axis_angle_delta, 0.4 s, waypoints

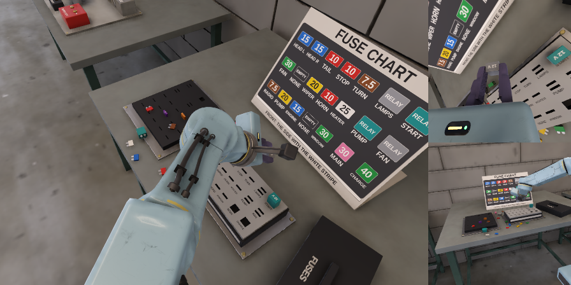R 554 287 103, 72 -13 -69, -50 -77 -39, 22. Base. Camera 253 67 585, 37 51 -78, 82 -57 2

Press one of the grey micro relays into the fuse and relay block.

position: -3.5 -3.8 -0.5; rotation: -0.67 -0.38 0.64 34.8; gripper: 1.3
base: 0.0 0.0 0.0
